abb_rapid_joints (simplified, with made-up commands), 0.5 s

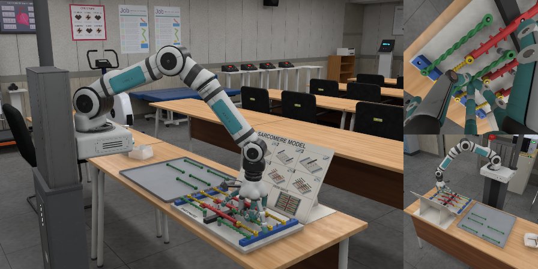R joints 48 59 83 4 41 -55, 464 -431 785, 0 7 -100, 100 7 0, 6, tips 0 -11 145, 109 -35 131, 6 9 146, -6 9 145, -110 -36 130. Torso joints 712. Base. Camera -332 -1441 1404, 50 83 -24, 86 -51 -1
MoveAbsJ [48.0,58.5,83.1,4.0,41.5,-55.2], v10, fine, tool0;
g_MoveTo 5.8;
Set_thumb [0.0,-11.0,145.3];
Set_index [108.8,-35.4,131.1];
Set_middle [6.1,8.7,145.7];
Set_ring [-6.3,9.0,145.3];
Set_little [-110.5,-35.9,130.0];
Set_torso [712.0];
Set_base [0.0,0.0,0.0];

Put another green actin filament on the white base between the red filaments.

MoveAbsJ [48.1,60.7,82.0,4.9,40.7,-56.0], v40, fine, tool0;
g_MoveTo 11.4;
Set_thumb [0.0,14.7,125.5];
Set_index [110.9,-35.6,129.6];
Set_middle [-5.1,-14.1,127.7];
Set_ring [4.7,-11.0,129.4];
Set_little [-110.8,-36.2,130.2];
Set_base [-0.1,-0.1,0.0];
